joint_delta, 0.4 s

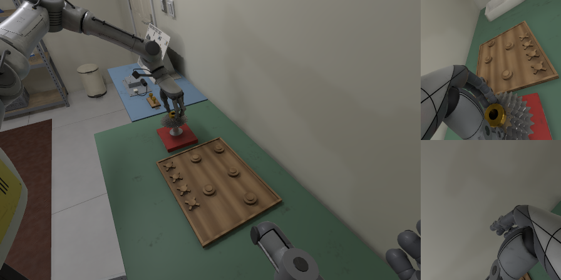R joints 17 97 -18 123 -27 12 -136, 534 -232 508, 14 99 -3, 94 -14 -31, 104, tips 9 -10 133, 25 112 135, 7 113 135, -11 113 131. L joints 31 102 -56 104 135 -41 -67, 462 542 137, -2 1 -100, -58 82 1, 43, tips 14 -21 134, 25 -79 136, 6 -80 135, -11 -44 67. Torso joints 768. Base. Camera 428 -276 654, 17 75 -64, 97 -25 -3

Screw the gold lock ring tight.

R501500499500500500500500 L489529479559450618637499t500499501i501500500m500500501r500500504 B500500500
